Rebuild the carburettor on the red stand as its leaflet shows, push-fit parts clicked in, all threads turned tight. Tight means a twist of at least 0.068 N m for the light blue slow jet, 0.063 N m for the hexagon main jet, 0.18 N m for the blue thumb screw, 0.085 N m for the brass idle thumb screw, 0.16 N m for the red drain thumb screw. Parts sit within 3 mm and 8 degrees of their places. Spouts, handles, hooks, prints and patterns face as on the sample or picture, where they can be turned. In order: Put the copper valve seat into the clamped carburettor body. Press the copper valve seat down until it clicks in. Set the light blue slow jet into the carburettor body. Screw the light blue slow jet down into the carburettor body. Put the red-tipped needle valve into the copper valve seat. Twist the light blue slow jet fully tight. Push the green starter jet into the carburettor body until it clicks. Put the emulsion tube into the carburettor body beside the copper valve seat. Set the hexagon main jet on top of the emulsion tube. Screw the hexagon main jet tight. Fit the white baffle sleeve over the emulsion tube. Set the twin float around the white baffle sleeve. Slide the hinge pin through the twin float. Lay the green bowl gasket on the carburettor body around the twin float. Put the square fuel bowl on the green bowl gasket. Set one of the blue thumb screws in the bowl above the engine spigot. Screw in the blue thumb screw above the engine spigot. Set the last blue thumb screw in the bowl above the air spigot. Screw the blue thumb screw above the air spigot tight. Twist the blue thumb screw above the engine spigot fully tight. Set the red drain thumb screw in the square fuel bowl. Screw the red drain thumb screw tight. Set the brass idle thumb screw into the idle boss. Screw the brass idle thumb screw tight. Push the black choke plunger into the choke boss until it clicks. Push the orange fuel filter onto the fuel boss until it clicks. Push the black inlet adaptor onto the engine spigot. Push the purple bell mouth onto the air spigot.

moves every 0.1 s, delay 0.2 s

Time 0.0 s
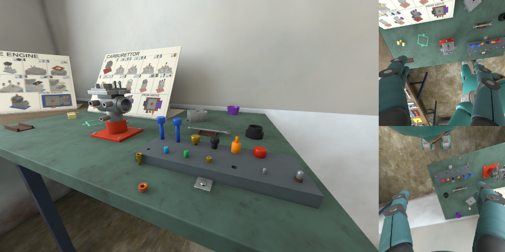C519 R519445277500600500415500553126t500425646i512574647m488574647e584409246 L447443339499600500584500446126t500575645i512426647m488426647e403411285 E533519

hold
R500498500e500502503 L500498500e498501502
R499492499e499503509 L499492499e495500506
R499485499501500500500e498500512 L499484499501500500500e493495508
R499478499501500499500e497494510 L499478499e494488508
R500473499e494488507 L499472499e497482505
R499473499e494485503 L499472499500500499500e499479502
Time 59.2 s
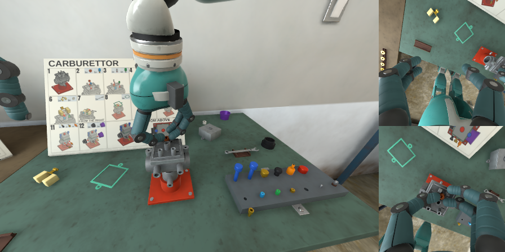C529 R486539305493597525575489565008t500488631i512517635m488509630e564471299 L431517283500600500588500548080t500549646i512452646m488452646e373454236 E491529

R500503500
R500503500
R500502500
R500502500
R500502500
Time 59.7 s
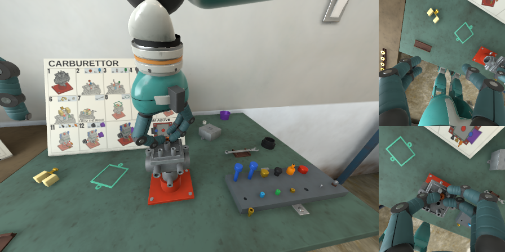C529 R486540305493597525575489565008t500488631i512517635m488509630e564472299 L430517283500600500588500548080t500549646i512452646m488452646e373454236 E491529

hold
hold
hold
Rt500502499i500502501m500497499
Rt500500501i500501500m500499500
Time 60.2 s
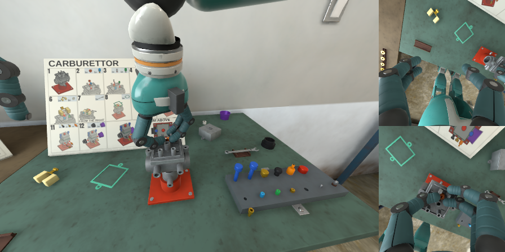C529 R486541305493597525575489565008t500488631i512517635m488509630e564472299 L430517283500600500588500548080t500549646i512452646m488452646e373454236 E491529

Rt500498500i500501500m500502500
Rt500497500i500503499m500503500
Rt500495500i500504500m500505500
Rt500496499i500500498m500505500
Ri500497497
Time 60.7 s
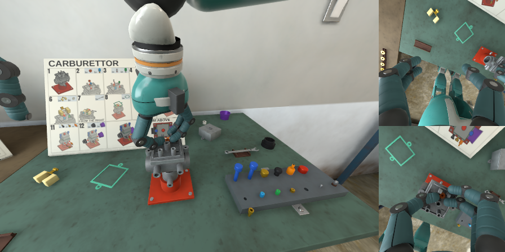C529 R486541305493597525575489565012t500486631i512520635m488511630e564472299 L430517283500600500588500548080t500549646i512452646m488452646e373454236 E491529

Ri500496496
Rt500500499i500496497
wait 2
R500496500t500495500i500503499m500505500
R500491500500502501500t500487500i500514499m500513500
R499487502498512503500t500481504i500522506m500521507
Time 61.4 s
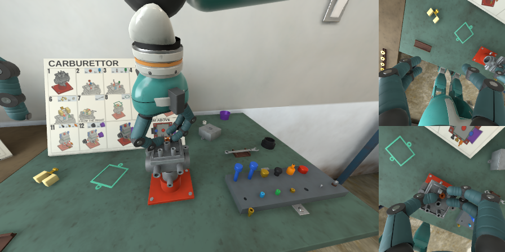C529 R486541305493597525575489565015t500483629i512517631m488515630e564472299 L430517283500600500588500548080t500549646i512452646m488452646e373454236 E491529

R498487504496524505500t500481510i500522513m500522513
R497490506493536507500t500484512m500516512
R497494507492544508500t500491509
R496496508492549507500
R496497508492550506500
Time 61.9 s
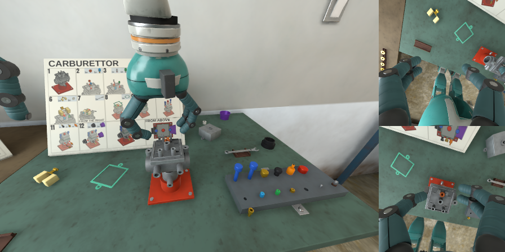C529 R485535306494598521593498537061t500461638i512540642m488539641e564471299 L430517283500600500588500548080t500549646i512452646m488452646e373454236 E491529

R496497508492550506500
R497497508493550505500t500500499
R497496508493551503500
R497496507494549502500
R497497506495544501500
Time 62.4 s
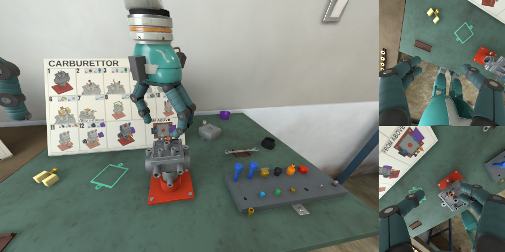C529 R483533311498600509579507439067t500457643i512542644m488542644e559475299 L431517283500600500588500548080t500549646i512452646m488452646e373454236 E491529

R497498506496537501500
R498498505497529500500
R499499503497520500500
R499499501499510500500
R500500501500504500500
